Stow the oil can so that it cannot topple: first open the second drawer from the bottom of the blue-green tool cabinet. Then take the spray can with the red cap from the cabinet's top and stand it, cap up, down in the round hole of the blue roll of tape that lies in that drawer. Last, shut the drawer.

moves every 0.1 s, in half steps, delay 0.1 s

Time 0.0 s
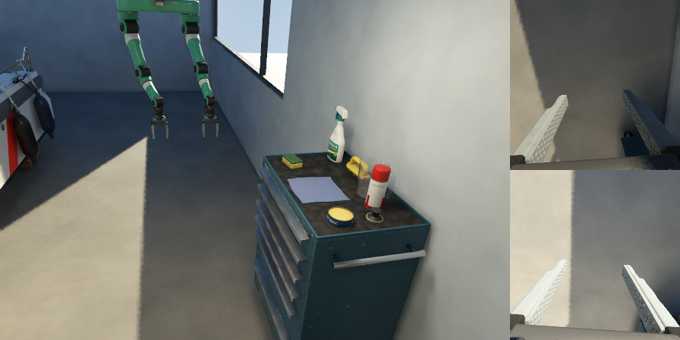C526 R348732817500600500597500526080e318628848 L434726820500600500597500526080e414618855

hold
B501500499
B505502498
B510503496
B516505494
B521507491
B526509489
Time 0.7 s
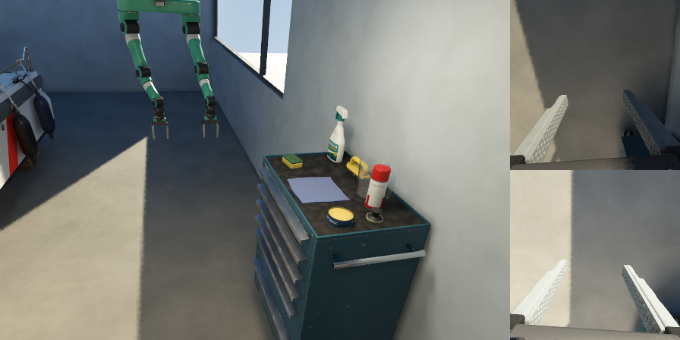C526 R349732813500600500597500524080e320628843 L435726815500600500597500524080e417618849

B531510486
B536511485
B541512483
B545514481
B549515479
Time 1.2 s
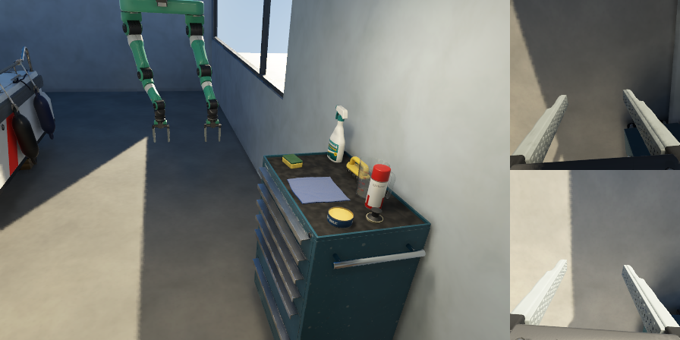C526 R355732797500600500598500519080e328628828 L442726794500600500598500519080e425618827

B553516477
B557517476
B560518474
B563519473
B566520472
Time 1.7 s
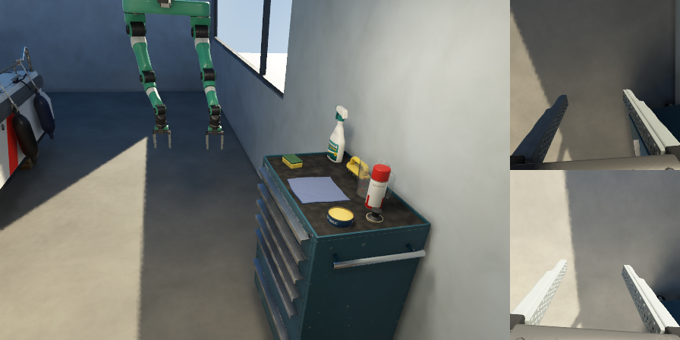C526 R363732770500600500599500511080e339628802 L449726760500600500599500511080e436618794

B569520471
B571521470
B572521470
B573522469
B574522468
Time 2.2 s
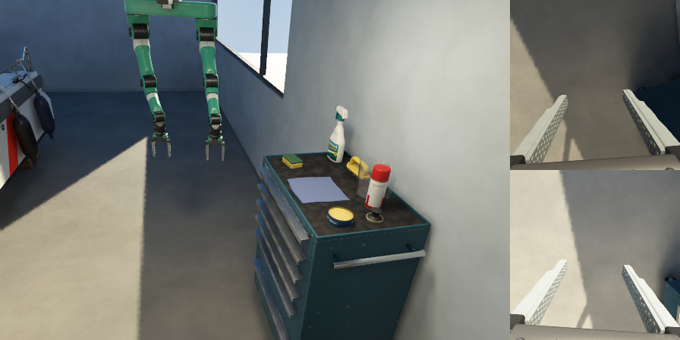C526 R370732735500600500600500500080e349628770 L454726717500600500600500500080e444618751

B575522468
B576522468
B576522468
B575522468
B573522469
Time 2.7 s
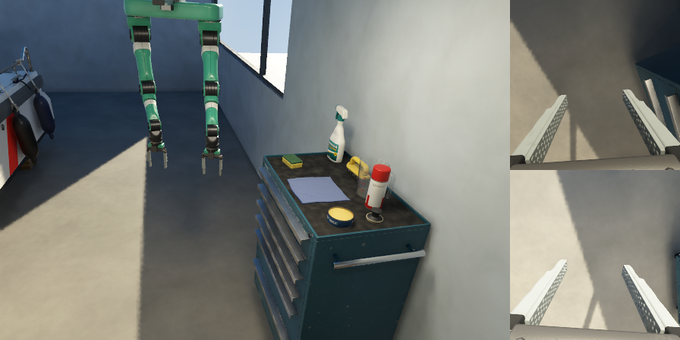C526 R372732698500600500599500488080e356628735 L453726669500600500599500489080e448618704

B572522470
B570521470
B568520471
B566519472
B563519473
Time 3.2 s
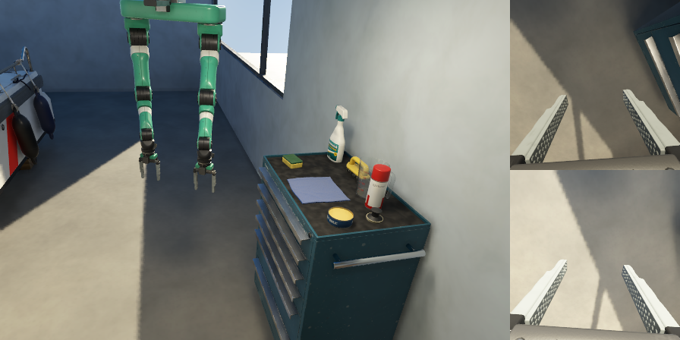C526 R371732666500600500598500479080e358628708 L449726630500600500598500479080e448618670

B560518475
B556517476
B553516478
B549515479
B545514481
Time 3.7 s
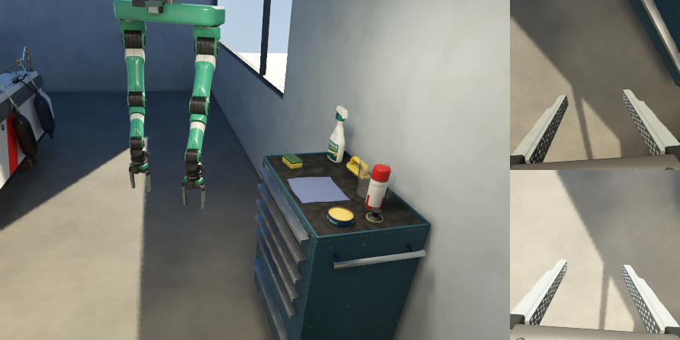C526 R367732637500600500595500470080e358628679 L442726594500600500595500470080e444618634

B540513483
B535511485
B530509487
B526508489
B521507491
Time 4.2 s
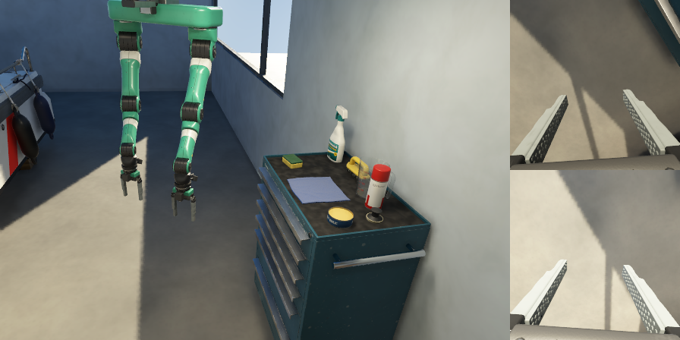C526 R363732618500600500593500464080e357628661 L435726570500600500593500464080e440618610

B515505493
B510503496
hold
B504506500
B509516500
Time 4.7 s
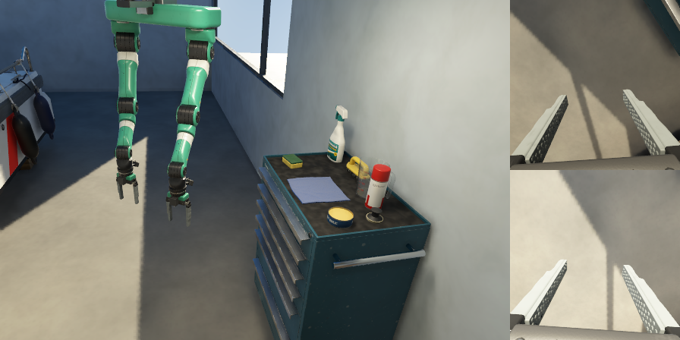C526 R361732611500600500593500462080e356628654 L432726562500600500593500463080e438618601

B518530500
B525542500
B530550500
B531553499
B531551499
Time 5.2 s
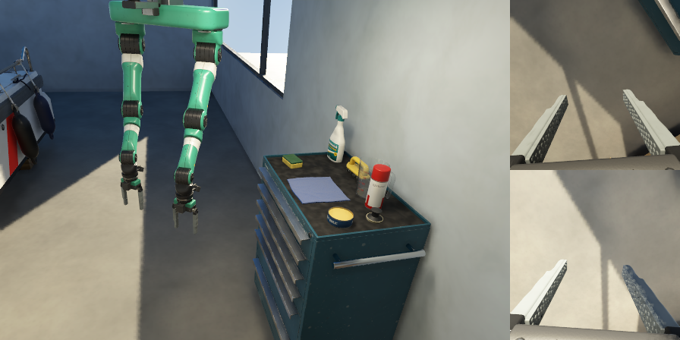C526 R373732597500600500593500462080e367628640 L444726547500600500593500463080e449618587

B527545500
B521536500
B514524500
hold
B501502500
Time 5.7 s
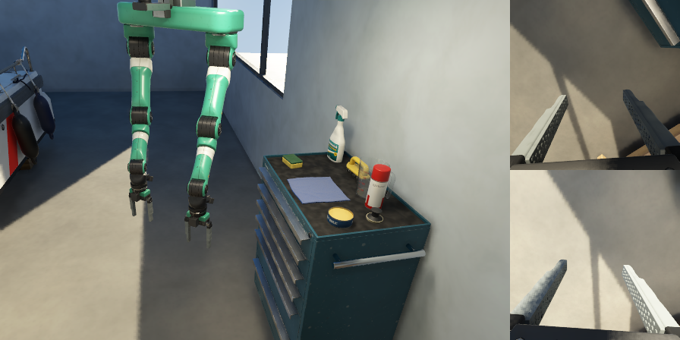C526 R389732576500600500593500462080e383628619 L459725527500600500593500462080e464618566

hold
B501501500
B502503500
B503504500
B503505500
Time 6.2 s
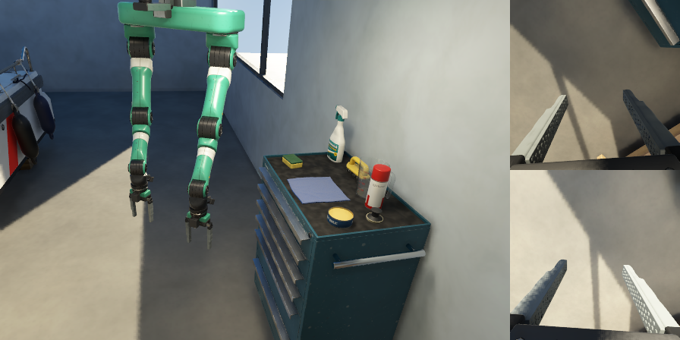C526 R388732576500600500593500462080e383628618 L459726526500600500593500462080e465618566

B503506500
B504507500
B504507500
B504507500
B504507500
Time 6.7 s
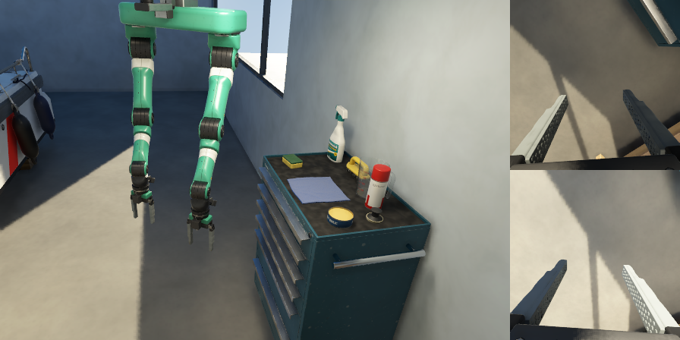C526 R391732573500600500593500462080e386628615 L461726523500600500593500462080e467618563

B505508500
B506509500
B506509500
B505509500
B505509500
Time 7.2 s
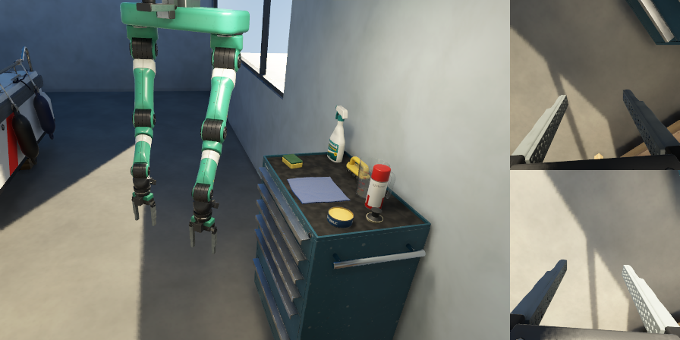C526 R394732569500600500593500462080e389628611 L465726519500600500593500462080e470618559

B506510500
B506510500
B506510500
B506510500
B506510500
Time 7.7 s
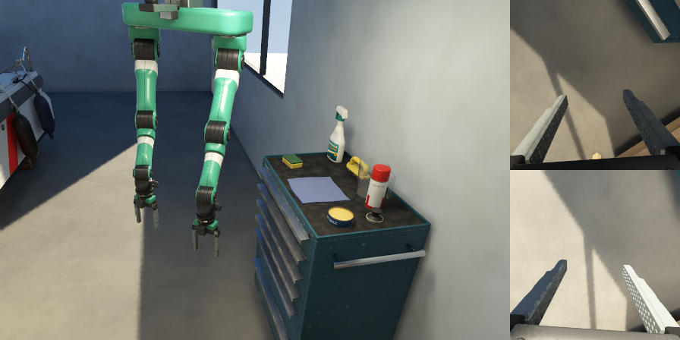C526 R397732564500600500593500462080e392628607 L468726515500600500593500462080e474618554

B505509500
B505509500
B505508500
B505508500
B504508500
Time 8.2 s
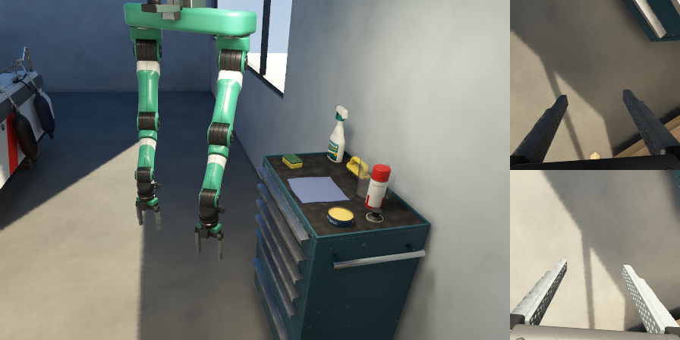C526 R400732560500600500593500462080e395628603 L471726511500600500593500462080e477618551

B504507500
B504507500
B504506500
B503505500
B502504500
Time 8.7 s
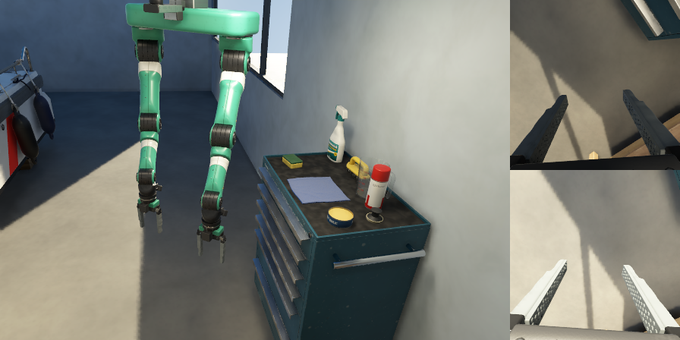C526 R403732557500600500593500462080e398628600 L474726507500600500593500462080e479618547

B502503500
B502503500
hold
hold
hold
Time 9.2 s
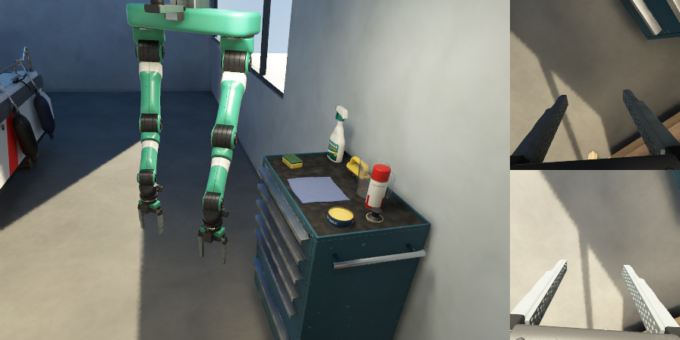C526 R404732555500600500593500462080e399628598 L475726506500600500593500462080e480618546

hold
hold
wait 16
R507502495496494502470 L503496476490492505500e509510511
R515502489490484502500 L507490447481482510500e516516518
R530504481482472505500 L519476401463466518500e528520523
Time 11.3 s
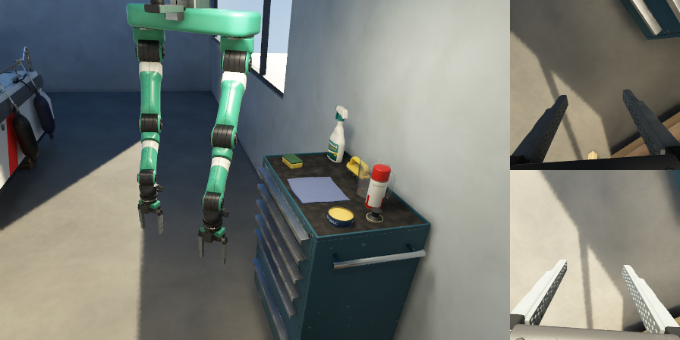C526 R404732555500600500593500463080e399628598 L475726506500600499593500463080e480618546

R543504474475460507500 L532462362447452523500e536514514
R554504470471452509500 L551444339438442527500
R562502467466446507500 L569426328432436528500
R568500470466444507500 L586410333429436528500
R572496474466444505500 L600400345431436526500
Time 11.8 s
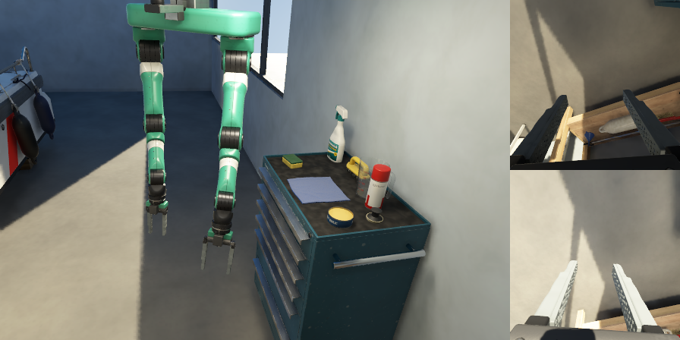C526 R412733550498599484599500487050e402630602 L481718481491594467599507491080e487620548

R575492476466444505500 L613388360430438523500
R577488480466444505500 L622380373433438523500
R578486485466442505500 L629372390433440520500
R580482489466444505500 L634366405436440520500
R580480494465442503500 L639360421437442519500
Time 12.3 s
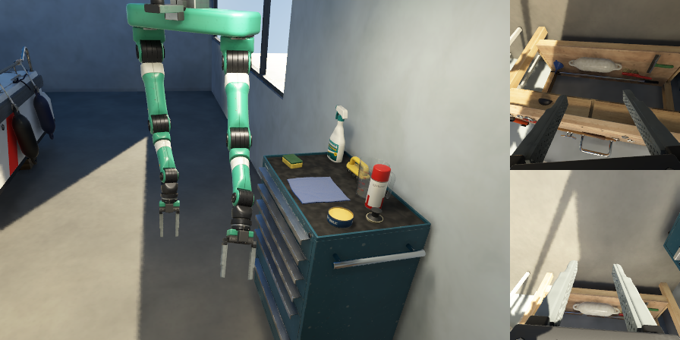C526 R426732546504593462597506524050e406631608 L502697454499568427593527525080e494621549

R581476500466444502500 L641356433437444519500
R580474504466444502500 L642350447436446520500
R580472507466444502500 L641348460434446519500
R579472514465444503500 L642344474434446519500
R579470520465442503500 L641342484436446520500
